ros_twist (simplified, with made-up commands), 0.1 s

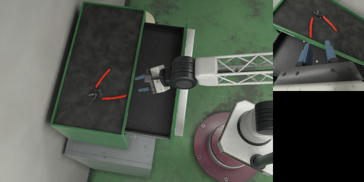R 623 268 1338, 73 36 -57, 64 -65 41, 36. Camera 423 628 2420, 18 -28 -94, -89 -46 -3

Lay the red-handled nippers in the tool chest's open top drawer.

twist: {linear: {x: 0.129, y: 0.115, z: -0.004}, angular: {x: 0.32, y: 0.45, z: -0.18}}
gripper: {position: 0.036}
